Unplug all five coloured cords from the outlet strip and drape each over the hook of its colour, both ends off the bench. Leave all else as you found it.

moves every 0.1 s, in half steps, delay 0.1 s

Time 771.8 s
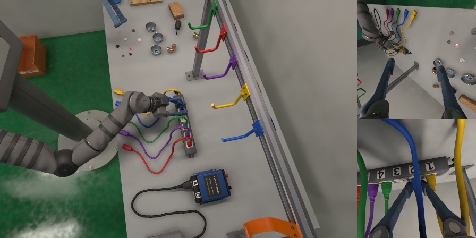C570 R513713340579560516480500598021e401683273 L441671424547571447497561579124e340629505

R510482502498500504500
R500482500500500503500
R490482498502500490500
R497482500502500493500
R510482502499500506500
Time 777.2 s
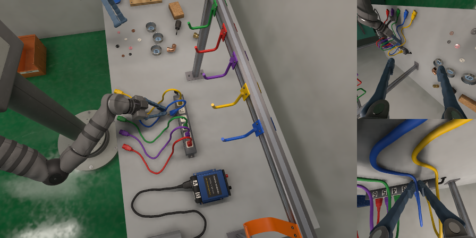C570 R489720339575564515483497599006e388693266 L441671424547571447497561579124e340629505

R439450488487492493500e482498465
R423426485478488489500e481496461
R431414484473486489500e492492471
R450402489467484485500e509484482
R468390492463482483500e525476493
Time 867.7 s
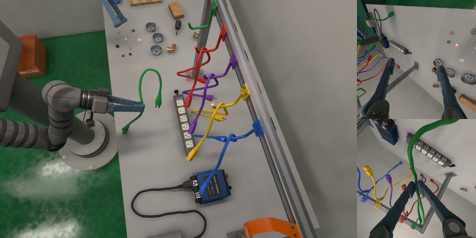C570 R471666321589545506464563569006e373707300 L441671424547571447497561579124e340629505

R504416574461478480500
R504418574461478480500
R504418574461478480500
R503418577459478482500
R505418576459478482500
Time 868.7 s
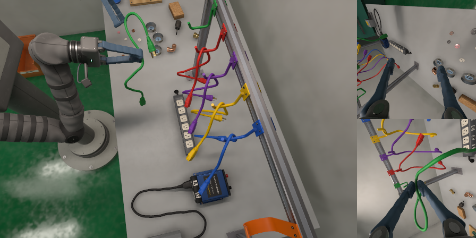C570 R474630353596524515475596507006e399687304 L441671424547571447497561579124e340629505

R564438564467482485500e569416470
R579442560469482484500e566410464
R589444559470482485500
R596444558470482485500
R599446556472482484500
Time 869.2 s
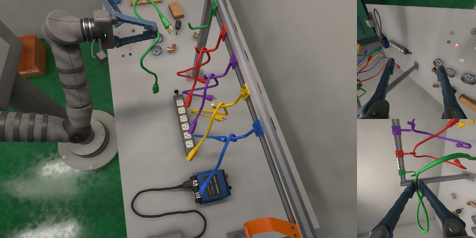C570 R487617367596518522486597481006e413670300 L441671424547571447497561579124e340629505

R597454550476484486500
R594464540481488489500
R592476528489492493500
R592488521
R580502520
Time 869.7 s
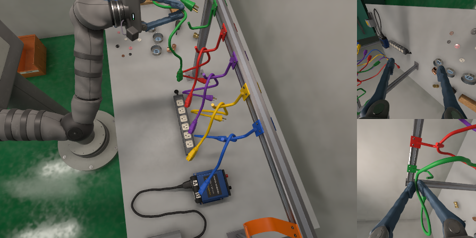C570 R507608377595515528496593464006e421652298 L441671424547571447497561579124e340629505

R564514522499498498500
R542532533
R523548538
R513566536
R509580526
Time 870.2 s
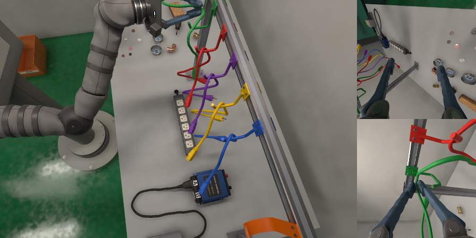C570 R519612382594514529497593463006e422647302 L441671424547571447497561579124e340629505

R511590517
R512598511
R511598504
R512600496
R510596484
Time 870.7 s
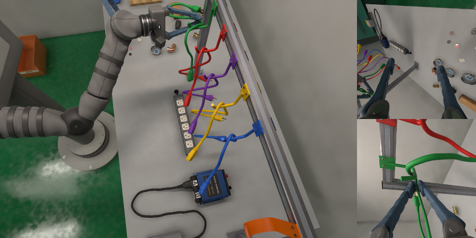C570 R521630386594514530498593463006e420656303 L441671424547571447497561579124e340629505

R508588478
R505564483
hold
R502514496
hold
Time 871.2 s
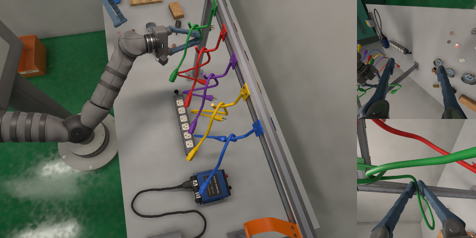C570 R523645383595514529498593463006e417664299 L441671424547571447497561579124e340629505

hold
hold
R500500500
hold
hold
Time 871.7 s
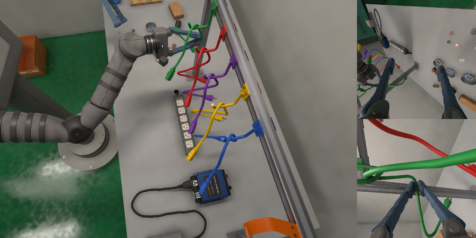C570 R523646383595514529498593463006e416664299 L441671424547571447497561579124e340629505

hold
hold
hold
R500500500501500502540
R500500500501500502540
R500500500500500500540
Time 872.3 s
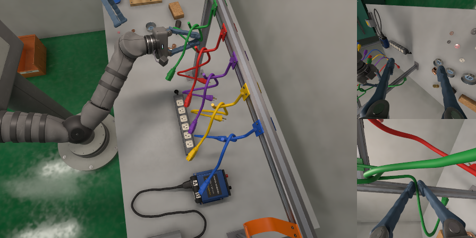C570 R523646383595514529498593463006e417664299 L441671424547571447497561579124e340629505

R500500500500500500540
R500500500500500500540
R500500500500500500532
hold
hold
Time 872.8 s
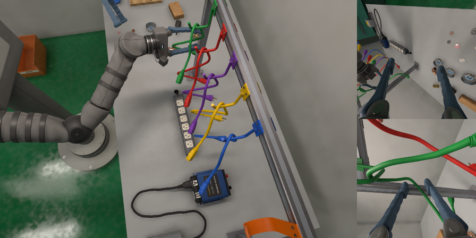C570 R523646383594514529497593463046e417664299 L441671424547571447497561579124e340629505

hold
hold
R477500493
R435498480
R397498468
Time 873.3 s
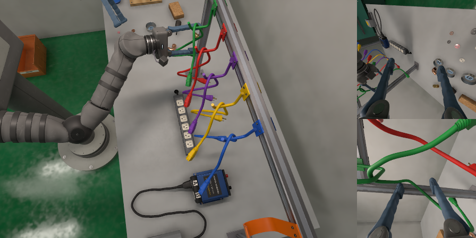C570 R522646383594514529498593463076e416664298 L441671424547571447497561579124e340629505

R375496460e463564448
R366496459e458564452
R365496457e455562457
R364498456e451562465
R364498456e449560472
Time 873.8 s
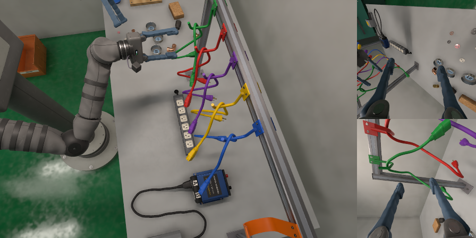C570 R498645376594514530498593463076e409677289 L441671424547570447497562579124e340629505

R387498463e456550481
R428498478e472530491
hold
hold
hold
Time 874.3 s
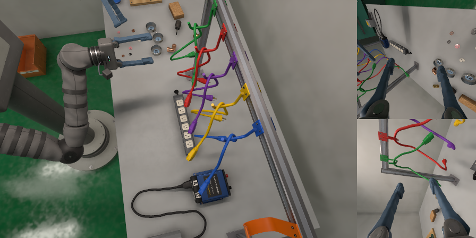C570 R478645369594514530498593463076e402685284 L441671424547571447497562579124e340629505

hold
hold
hold
hold
hold
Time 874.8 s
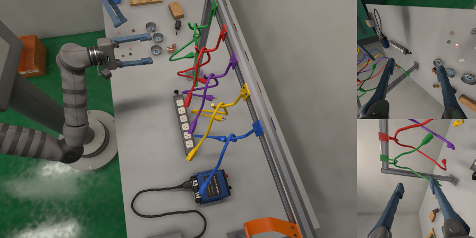C570 R478645369594514529498593463076e401685285 L441671424547571447497561579124e340629505

hold
hold
hold
hold
hold
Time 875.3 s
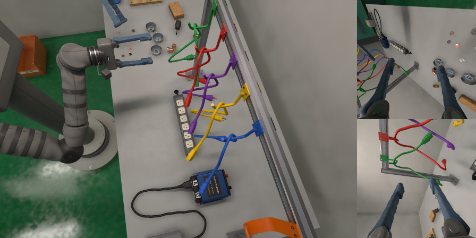C570 R478645369594514529498593463076e401685285 L441671424547571447497561579124e340629505

hold
hold
hold
hold
hold
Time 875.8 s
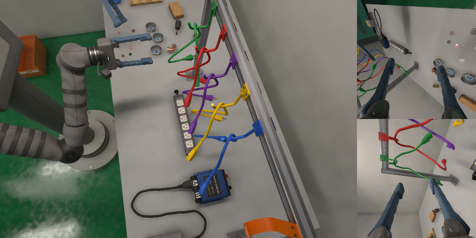C570 R478645369594514529498593463076e401685285 L441671424547571447497561579124e340629505

hold
hold
hold
hold
hold
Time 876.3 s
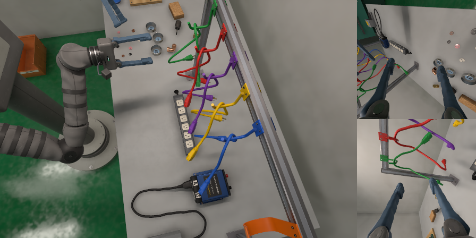C570 R478645369594514529498593463076e401685285 L441671424547571447497561579124e340629505

hold
hold
hold
hold
hold
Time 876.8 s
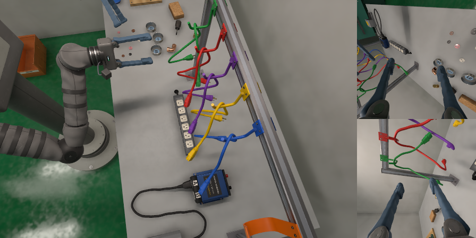C570 R478645369594514529498593463076e401685285 L441671424547571447497561579124e340629505

done
